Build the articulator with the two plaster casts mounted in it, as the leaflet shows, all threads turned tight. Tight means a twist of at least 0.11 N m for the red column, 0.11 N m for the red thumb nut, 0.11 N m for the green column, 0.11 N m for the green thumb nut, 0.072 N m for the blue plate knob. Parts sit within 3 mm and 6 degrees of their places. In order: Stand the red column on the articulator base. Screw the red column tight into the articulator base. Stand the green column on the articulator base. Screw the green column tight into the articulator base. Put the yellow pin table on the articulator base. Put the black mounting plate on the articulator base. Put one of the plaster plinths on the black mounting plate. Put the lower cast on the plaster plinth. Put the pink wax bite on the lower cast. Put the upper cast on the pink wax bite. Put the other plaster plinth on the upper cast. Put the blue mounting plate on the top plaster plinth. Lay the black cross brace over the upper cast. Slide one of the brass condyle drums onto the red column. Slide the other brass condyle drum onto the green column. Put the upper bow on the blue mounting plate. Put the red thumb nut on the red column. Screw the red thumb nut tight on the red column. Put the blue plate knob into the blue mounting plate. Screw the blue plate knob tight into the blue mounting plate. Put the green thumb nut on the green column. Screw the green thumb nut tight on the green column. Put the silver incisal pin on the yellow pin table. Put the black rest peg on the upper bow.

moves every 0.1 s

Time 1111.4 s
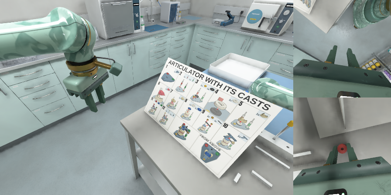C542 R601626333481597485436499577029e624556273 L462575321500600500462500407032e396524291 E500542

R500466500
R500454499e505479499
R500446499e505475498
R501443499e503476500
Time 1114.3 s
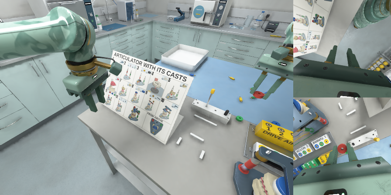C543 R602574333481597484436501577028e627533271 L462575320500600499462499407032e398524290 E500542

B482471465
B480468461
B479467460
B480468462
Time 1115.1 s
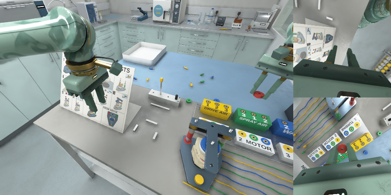C542 R601574333480597485437499577028e625534273 L461574321499600500462500407032e396524292 E500542

hold
hold
hold
hold
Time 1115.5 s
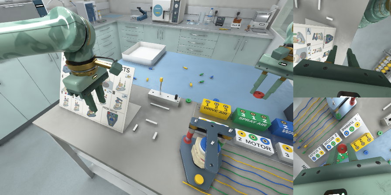C542 R601574333481597484436500577028e626533272 L462575321500600500462500407032e397524291 E500542

hold
hold
R492499497501497500500
R483500494501492499500
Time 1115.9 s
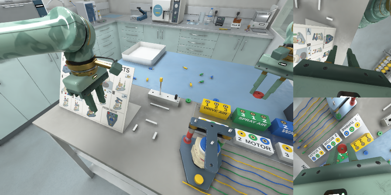C542 R600574333481597485435499576028e626533272 L462575321500600500462500407032e396524291 E500542

R470500490502482499500
R458499486503473499500
R451499484502466499500
R449499483501461499500
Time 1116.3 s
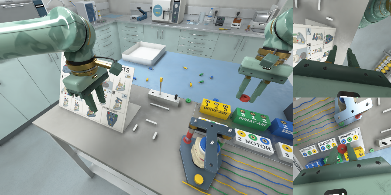C542 R583574328490598483411499546028e623534276 L462575321500600500462500407032e396524291 E500542

R449500483501459499500
R449500483500458499500
R449499483498460500500e472492526
R451500484496464500500e468490526
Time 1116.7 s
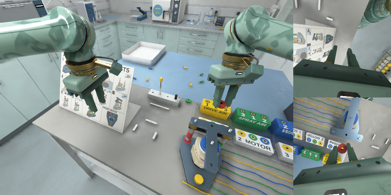C542 R560574321504598480401501484028e613532286 L462574320499600500462500407032e396524291 E500542

R457504486497471500500
R465509489497479500500e475502518
R481512493498489500500e485502510
R494512497e498504502
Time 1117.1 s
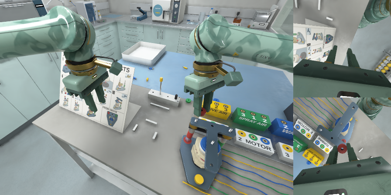C542 R545577316512597478412500453028e602531294 L462574320500600500462500407032e397524291 E500542

R500507499e502502499
R501502500
hold
hold
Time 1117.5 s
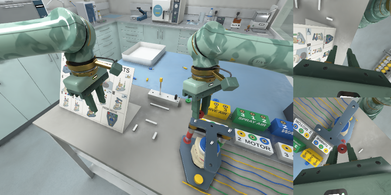C542 R545580316512597478412500453028e602532294 L462575321500600500462500407032e397524291 E500542

hold
hold
hold
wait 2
R501503502
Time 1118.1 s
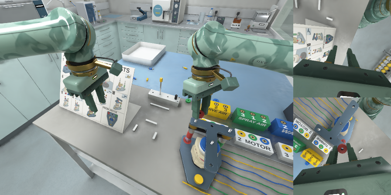C542 R545580316512597479412500453028e602532294 L462575321500600500462500407032e397524291 E500542

R502508505
R502511505
R501512503
R500509501
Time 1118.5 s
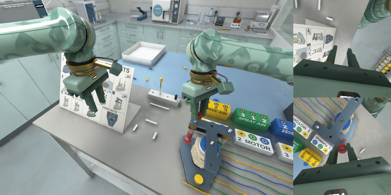C542 R546585318512597478412500453028e602536295 L462575321500600500462500407032e396524291 E500542

R500505500
R500502499
R500502499
R500502500
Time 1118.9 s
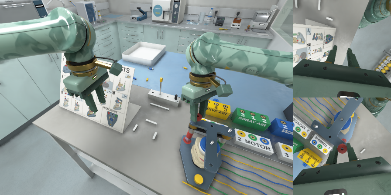C542 R546586318512597478412500453028e602537295 L462575321500600500462500407032e396524291 E500542

R500502500
R500503499
R500503499
hold
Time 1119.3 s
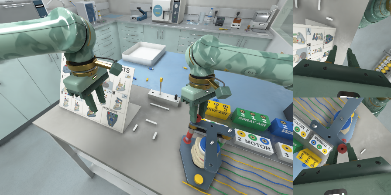C542 R546588318512597479412500453028e602538295 L462575321500600500462500407032e396524291 E500542

hold
hold
R500501499500514500500
R499503499500529500500
R499503499500534500500
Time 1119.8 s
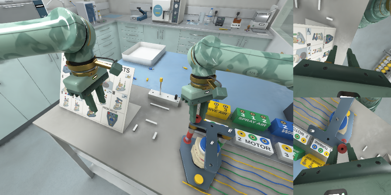C542 R546588318507597476404500473028e604538294 L462575321500600500462500407032e397524291 E500542

R499502500500534500500
R499502500500534500500
R499502500500534500500
R499502500500534500500
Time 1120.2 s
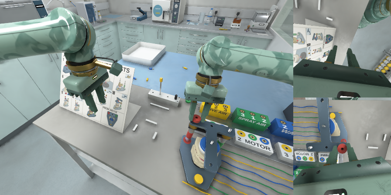C542 R545588318493597476403500525028e608536291 L462575321500600500462500407032e397524291 E500542

R499502500500534500500
R499502500500534499500
R499502500499534499500
R499502500499534500500
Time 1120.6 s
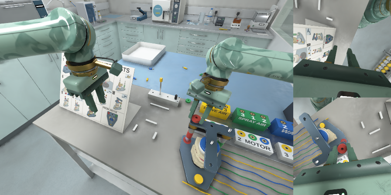C542 R545588319483597483428500570028e613535287 L462575321500600500462500407032e396524291 E500542

R500502500500534500500
R500502500500534499500
R500502501499534499500
R500502501499534500500
